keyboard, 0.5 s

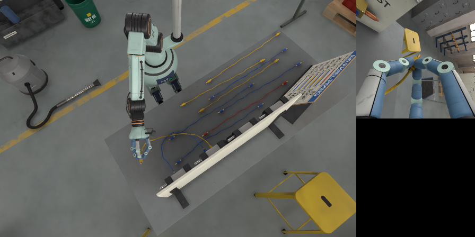R -262 989 194, 5 41 -91, -85 -46 -25, 5, tips 0 -12 145, 5 3 143, -11 9 146. Base. Camera 2083, -8 93 36, 100 8 0

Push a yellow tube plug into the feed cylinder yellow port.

> d46 r11 s16 i6 q17 j1 x5
